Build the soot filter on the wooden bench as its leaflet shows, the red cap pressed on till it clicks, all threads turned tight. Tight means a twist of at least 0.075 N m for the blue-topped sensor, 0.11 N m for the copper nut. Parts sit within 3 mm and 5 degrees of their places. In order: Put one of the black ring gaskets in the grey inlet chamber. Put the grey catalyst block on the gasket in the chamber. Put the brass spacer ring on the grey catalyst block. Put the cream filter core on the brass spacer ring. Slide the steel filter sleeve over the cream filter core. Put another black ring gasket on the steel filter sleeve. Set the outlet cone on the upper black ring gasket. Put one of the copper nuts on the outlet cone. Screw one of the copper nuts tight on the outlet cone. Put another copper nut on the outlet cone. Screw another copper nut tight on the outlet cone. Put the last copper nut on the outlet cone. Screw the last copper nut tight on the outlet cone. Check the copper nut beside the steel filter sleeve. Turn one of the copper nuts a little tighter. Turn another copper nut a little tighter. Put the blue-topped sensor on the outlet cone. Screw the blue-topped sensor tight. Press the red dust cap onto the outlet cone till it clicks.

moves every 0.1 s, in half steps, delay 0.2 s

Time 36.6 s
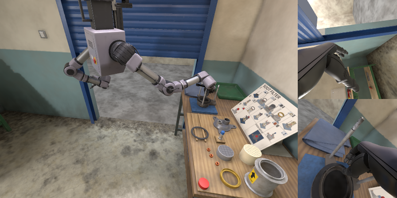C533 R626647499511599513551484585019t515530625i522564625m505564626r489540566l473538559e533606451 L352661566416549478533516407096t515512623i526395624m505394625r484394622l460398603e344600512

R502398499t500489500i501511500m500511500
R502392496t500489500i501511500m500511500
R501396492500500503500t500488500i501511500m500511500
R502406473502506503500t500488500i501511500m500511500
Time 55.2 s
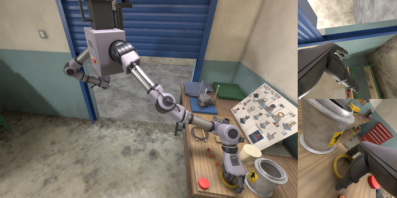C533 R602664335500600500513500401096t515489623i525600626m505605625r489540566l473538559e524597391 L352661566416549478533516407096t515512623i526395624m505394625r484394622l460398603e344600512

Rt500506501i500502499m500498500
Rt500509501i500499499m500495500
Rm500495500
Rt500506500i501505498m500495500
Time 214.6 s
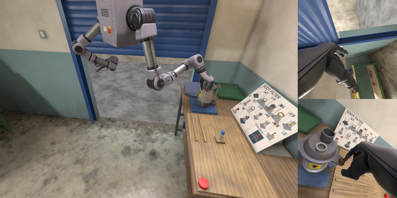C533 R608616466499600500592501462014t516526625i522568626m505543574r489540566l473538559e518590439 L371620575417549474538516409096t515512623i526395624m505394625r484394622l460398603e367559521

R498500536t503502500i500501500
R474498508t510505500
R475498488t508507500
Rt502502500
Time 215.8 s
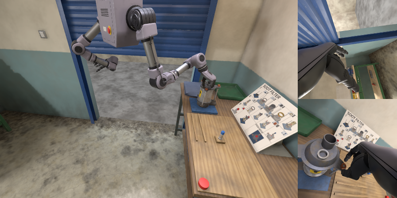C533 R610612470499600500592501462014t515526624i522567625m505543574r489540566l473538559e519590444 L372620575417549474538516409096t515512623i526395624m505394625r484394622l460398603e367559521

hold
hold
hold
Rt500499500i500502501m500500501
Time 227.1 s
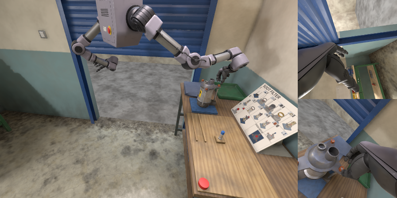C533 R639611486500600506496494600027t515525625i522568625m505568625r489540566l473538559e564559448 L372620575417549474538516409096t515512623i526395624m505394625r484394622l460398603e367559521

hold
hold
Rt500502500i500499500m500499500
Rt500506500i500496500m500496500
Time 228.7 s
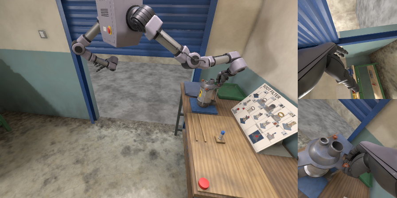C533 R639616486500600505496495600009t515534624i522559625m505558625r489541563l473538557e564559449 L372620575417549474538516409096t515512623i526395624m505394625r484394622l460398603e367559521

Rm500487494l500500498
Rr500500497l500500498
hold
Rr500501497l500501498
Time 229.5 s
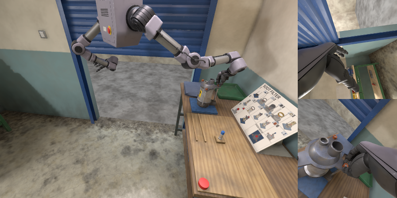C533 R639616486500600505498495600009t515534624i522559625m505557625r488541557l473539553e564560449 L372620575417549474538516409096t515512623i526395624m505394625r484394622l460398603e367559521

R501498502500538500500t504533485i499482493m500485492r500501499l500501499
R501500502500538500500t506536482i498480492m500483491
R503500501500538500500t507535483i498481492
R503498501502538499500t508536481m500483490
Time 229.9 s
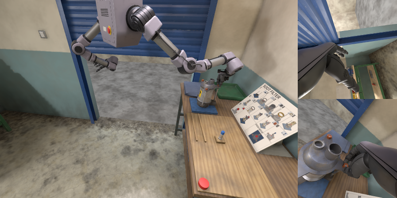C533 R639616486501600505523495597009t513534624i521558625m505557625r488543556l472540551e557567443 L372620575417549474538516409096t515512623i526395624m505394625r484394622l460398603e367559521

R503498501502538499500t509538480i498480491m500482490
R503498501500538500500t508536482i498481491m500485491
R499498503500538500500t508536482i498480491
R499498503500536500500t509537480i498479490
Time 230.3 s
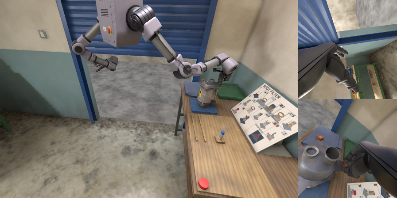C533 R639616486503600505545494589007t512535623i521559625m505555624r488543556l472540551e553571440 L372620575417549474538516409096t515512623i526395624m505394625r484394622l460398603e367559521

R501498502500530500500t511537480m500486492
R501498502500526500500
R501498502499526498500
R501498502500526500500
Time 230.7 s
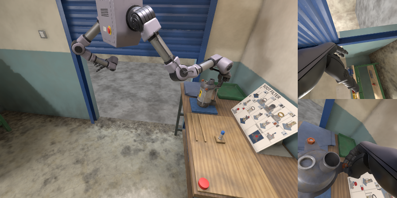C533 R639616486504600504566494575007t511535623i521558625m505555624r488543556l472540551e547576439 L372620575417549474538516409096t515512623i526395624m505394625r484394622l460398603e367559521

R499498503500526500500
R501498502500526500500
R501498502498526501500
R501498502498526501500t512537480
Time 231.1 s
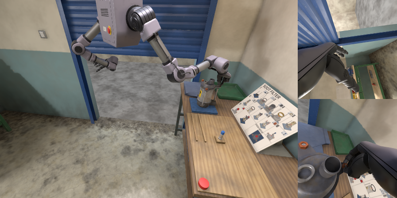C533 R639616486505600504579494561006t512535623i521558625m505555624r488543556l472540551e543578441 L372620575417549474538516409096t515512623i526395624m505394625r484394622l460398603e367559521

R502498503500526500500
R501498504500526500500
R501498504500526500500
R501498504500526500500
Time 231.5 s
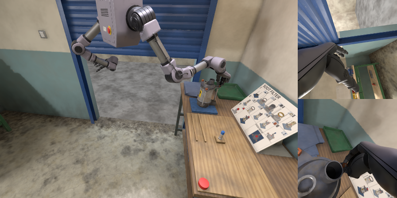C533 R639616486505600502589495546007t513535623i521559625m505554623r488543556l472540551e541580444 L372620575417549474538516409096t515512623i526395624m505394625r484394622l460398603e367559521

R502498503500526500500
R502498503500522500500i498478490m500488493
hold
hold
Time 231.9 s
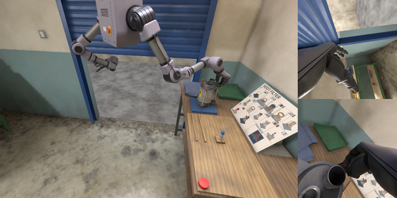C533 R639616486505600502595494531006t513535623i521559625m505554623r488543556l472540551e539582447 L372620575417549474538516409096t515512623i526395624m505394625r484394622l460398603e367559521

hold
R501500502
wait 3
Rt507524490i499486494m500493496
Rt501504499i500498499m500499499
Rt500499500i500501500m500501500
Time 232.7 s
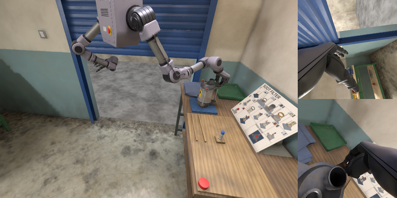C533 R639616486506600502596494528006t513535623i521559625m505554623r488543556l472540551e539582448 L372620575417549474538516409096t515512623i526395624m505394625r484394622l460398603e367559521

hold
Rt501500500i500501500m500501500
Ri500501500m500501500
Rt501497499i500504500m500504500
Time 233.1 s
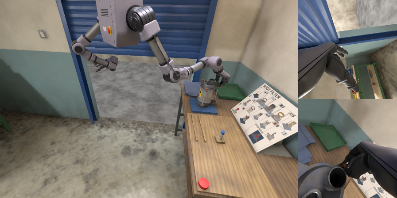C533 R640616486506600502596494528011t513532624i522560625m505555623r488543556l472540551e539582448 L372620575417549474538516409096t515512623i526395624m505394625r484394622l460398603e367559521

Rt502494500i501507500m500511501r500498504l500499503
R500500500t502492500m500511501r500499505l501498505
Rt502494501m500508501r500499505l501498506
Rm500503501r500499506l500499505
hold
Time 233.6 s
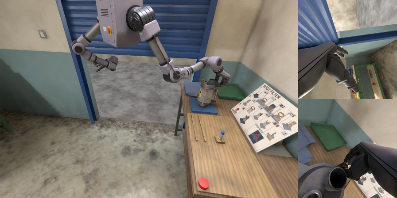C533 R640616486505600502596494528024t514527624i522567625m505565624r488541559l473539554e539582448 L372620575417549474538516409096t515512623i526395624m505394625r484394622l460398603e367559521

Rr500499504l500500502
Rt501500501
hold
hold
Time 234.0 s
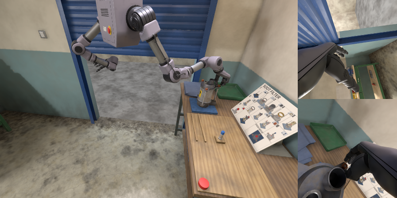C533 R640616486505600502596494528028t516525625i522568625m505568625r489540566l473538559e539582448 L372620575417549474538516409096t515512623i526395624m505394625r484394622l460398603e367559521

hold
R498502501500470500500t500501500
R498500504500440500500
R497500499500424500500
R499500498500418500500t499500500
R501500497500416500500
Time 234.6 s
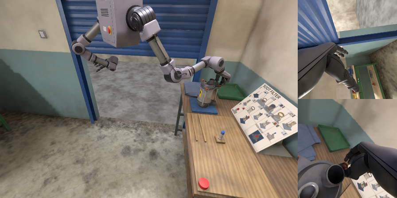C533 R639616486505600502589495546027t516526625i522568625m505568625r489540566l473538559e541580445 L372620575417549474538516409096t515512623i526395624m505394625r484394622l460398603e367559521

R502500499501414502500
R500500500503414501500
R503498501503416501500
R502500499501424502500
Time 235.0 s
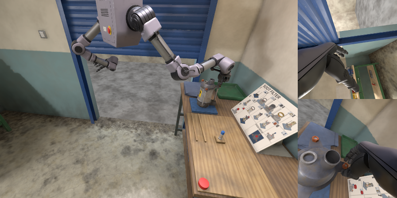C533 R639616486502600504541496591027t515526625i522568625m505568625r489540566l473538559e554570441 L372620575417549474538516409096t515512623i526395624m505394625r484394622l460398603e367559521

R501498502501434502500
R499498503500458500500
R498498501500484500500
R497502499
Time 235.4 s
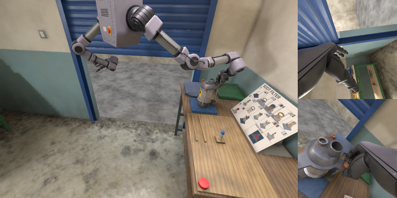C533 R639616486500600505492494600027t515526625i522568625m505568625r489540566l473538559e566557451 L372620575417549474538516409096t515512623i526395624m505394625r484394622l460398603e367559521

hold
Rt500503500i500499500m500498500
Rt500506500i500495500m500495500
Rt500506500m500495500
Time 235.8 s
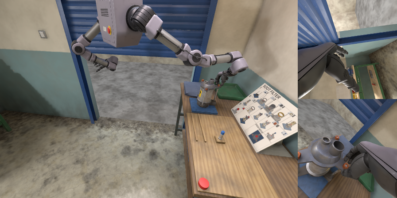C533 R639616486499600505489495599027t515526625i522568625m505568625r489540566l473538559e567556452 L372620575417549474538516409096t515512623i526395624m505394625r484394622l460398603e367559521

Rt500506500i500495500m500495500
Rt500505500i500495500m500495500
Rt500500499i500495500m500495500
Ri500499500m500495500
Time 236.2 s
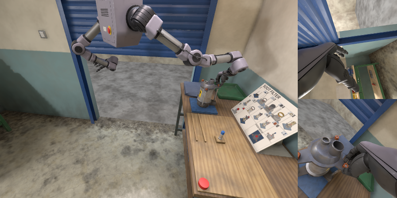C533 R639616486499600505489495599016t515531625i522563625m505562625r489540566l473538559e567556452 L372620575417549474538516409096t515512623i526395624m505394625r484394622l460398603e367559521

Rt501511497i500496498m500497498
Rt503528490i499489496m500491495r500500498l500500498
Rt503534486i499486494m500488493r500500497
Rt503531487r500500497l500500497
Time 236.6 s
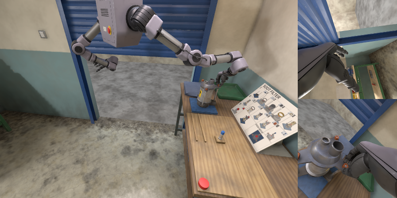C533 R639616486499600505489495599012t515533624i522560625m505559625r489540566l473538559e567556452 L372620575417549474538516409096t515512623i526395624m505394625r484394622l460398603e367559521

Rt503529487i499485494m500487493r500500497
Rt504533485i499484494m500485492r500500497l500500498
Rt505536482i499482493m500483491r500500497l500500498
Rt506539479i498480492m500482490r500500497l500500498
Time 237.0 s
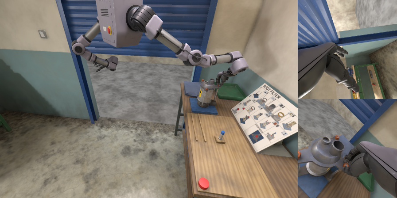C533 R639616486499600505489495599009t515535624i522560625m505559625r489540562l473538556e567556452 L372620575417549474538516409096t515512623i526395624m505394625r484394622l460398603e367559521

R501500502500502500500r500501497l500501498
R501500502500514500500i498480491l500501498
R499500503500528500500r500501498l500501498
R499500503500536500500
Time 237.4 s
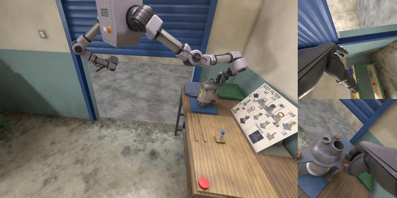C533 R639616486499600505490495599008t515535624i522560625m505559625r489540559l473538554e567556452 L372620575417549474538516409096t515512623i526395624m505394625r484394622l460398603e367559521

R502500503500534500500
R502500503502530499500t509539479r500501499l500501499
R502498503502528499500
R504498502500526500500
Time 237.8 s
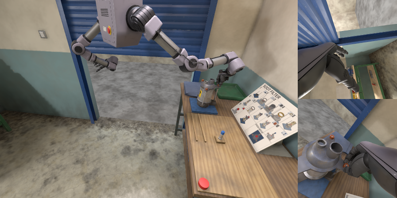C533 R639616486500600505513495599009t512535624i521559625m505559625r488541557l473539552e559565444 L372620575417549474538516409096t515512623i526395624m505394625r484394622l460398603e367559521

R504500502500526500500
R502500503500526500500
R499500503502526499500t511540478r500501500l500501499
R499500503502524499500
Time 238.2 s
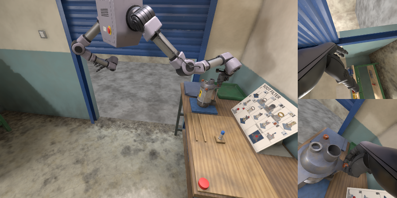C533 R639616486501600505529495596008t512535624i522559625m505557624r488542556l472540551e556568442 L372620575417549474538516409096t515512623i526395624m505394625r484394622l460398603e367559521

R502500503500524500500
R501500504500526500500
R501500504500524500500
R501500504500518500500t514539478
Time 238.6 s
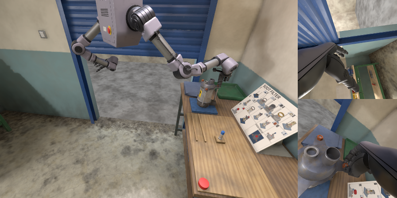C533 R639616486502600505545495589007t511536624i522559625m505557624r488543556l472541550e552572439 L372620575417549474538516409096t515512623i526395624m505394625r484394622l460398603e367559521

R501498504500514500500
R499498503500510500500
R501500504502510499500
R501500504502510499500
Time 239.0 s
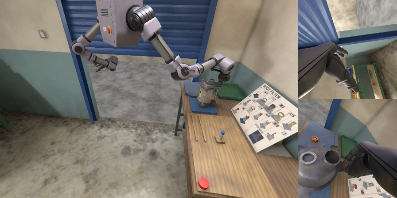C533 R639616486502600504558495582007t511536624i521559625m505557624r488543556l472541550e549574439 L372620575417549474538516409096t515512623i526395624m505394625r484394622l460398603e367559521

R501498504500508500500
Rt514540478i498480491m500485492
R501500504500502500500
hold
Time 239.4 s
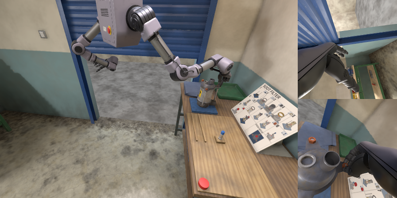C533 R639616486503600504562495579007t512536624i522559625m505556624r488543556l472541550e548575439 L372620575417549474538516409096t515512623i526395624m505394625r484394622l460398603e367559521

hold
R501500502500500500500
hold
R499500503
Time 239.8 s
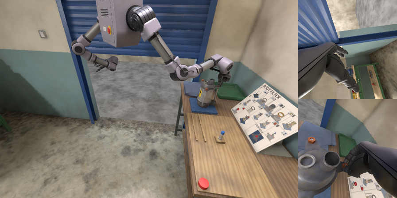C533 R639616486503600504562495578007t513536624i522559625m505556624r488543556l472541550e548575439 L372620575417549474538516409096t515512623i526395624m505394625r484394622l460398603e367559521

R499500503
Rt509526489i499487495m500492496
Rt502505499i500498499m500498499
Rt500499500i500501500m500501500
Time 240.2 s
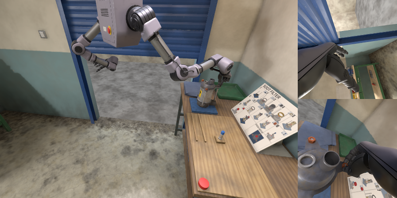C533 R639616486503600504561495579007t513536624i522559625m505555624r488543556l472541550e548575439 L372620575417549474538516409096t515512623i526395624m505394625r484394622l460398603e367559521

hold
Rt501500500i500501500m500501500
Ri500501500m500501500
Rt501497499i500504500m500504500
Rt502492499i501508500m500508500r500498504l500498504
Rt503491499m500509501r500497506l500499504
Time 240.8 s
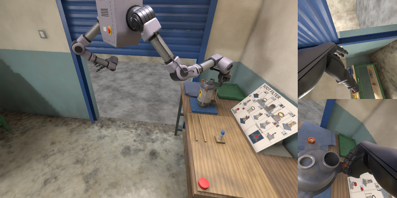C533 R640616486503600504562495578012t512532625i522561625m505557624r488543556l472541550e548575439 L372620575417549474538516409096t515512623i526395624m505394625r484394622l460398603e367559521

Rt503492500r500497507l500499504
Rt502497501i500500501r500499506l500499505
Rt500501500i500499500
Rt499503500m500501500l500499504
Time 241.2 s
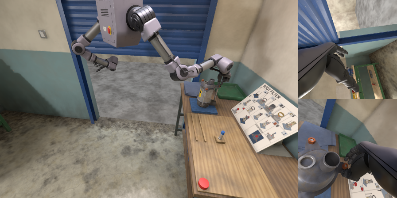C533 R639616486503600504562495578029t515524624i522569625m505566625r489540562l473539554e548575439 L372620575417549474538516409096t515512623i526395624m505394625r484394622l460398603e367559521

hold
hold
R500472500500502500500
R498444504r500500501
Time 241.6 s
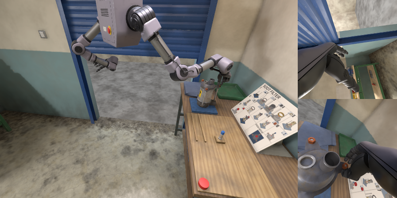C533 R639616486503600504562495578027t515525624i522568625m505568625r489540565l473538560e548575439 L372620575417549474538516409096t515512623i526395624m505394625r484394622l460398603e367559521

R491420511
R477418523
R455430543
R433452565
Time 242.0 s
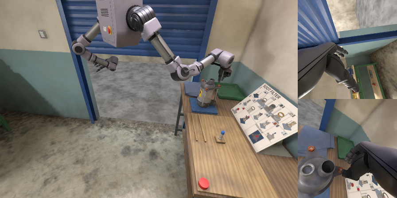C533 R637602488503600504563495578027t515525624i522568625m505568625r489540566l473538560e549574437 L372620575417549474538516409096t515512623i526395624m505394625r484394622l460398603e367559521

R423500575501502502500
R427544570
R434572560
R446578552
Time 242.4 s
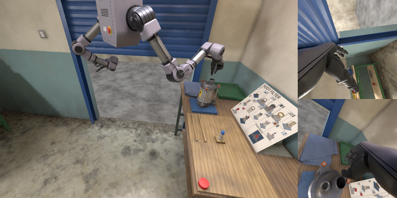C533 R625598500503600504563495577027t515525624i522568625m505568625r489540566l473538560e543579443 L372620575417549474538516409096t515512623i526395624m505394625r484394622l460398603e367559521

R467574533
R486558512
R498534501500502500500
hold
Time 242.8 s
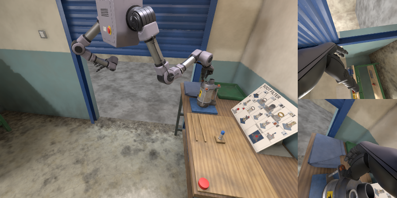C533 R615614509503600504563495577027t515525624i522568625m505568625r489540566l473538560e529587453 L372620575417549474538516409096t515512623i526395624m505394625r484394622l460398603e367559521

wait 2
Rm500499500
Rt500504500i500496500m500496500
hold
Ri500496500m500496500
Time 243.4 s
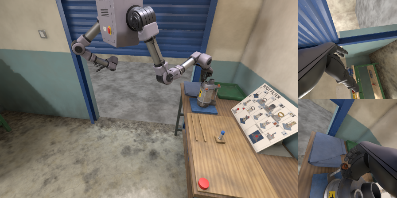C533 R615616509503600504564495577026t515526624i522567625m505567625r489540566l473538560e529587454 L372620575417549474538516409096t515512623i526395624m505394625r484394622l460398603e367559521

Rt500504500i500496500m500495500
Ri500496500
Rt500504500i500496500m500495500
Rt500504500i500496500m500495500
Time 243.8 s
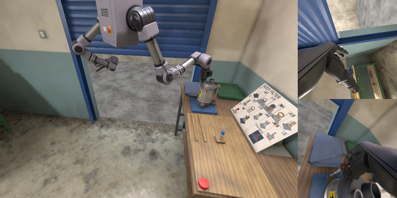C533 R615616509503600504564495577016t515530624i522562625m505561625r489540566l473538560e529587454 L372620575417549474538516409096t515512623i526395624m505394625r484394622l460398603e367559521

Rt500499500i500496500m500495500
Rt500501500i500499500m500499500
Rt502517495i499493498m500494497r500500498l500500499
Rt504532487i499486494m500488493r500500497l500500497
Rt505541479i498481491m500482489r500500497
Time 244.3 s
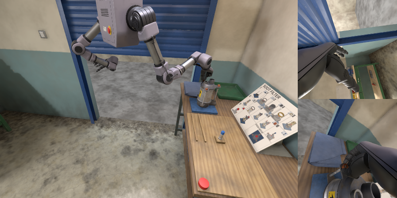C533 R615616509503600504564495577013t515529625i521559626m505557626r489540566l473538560e529587454 L372620575417549474538516409096t515512623i526395624m505394625r484394622l460398603e367559521

Ri498480490r500500497
Ri498479490m500483490r500500497l500500498
Rr500500497l500500498
Rr500500497l500500498
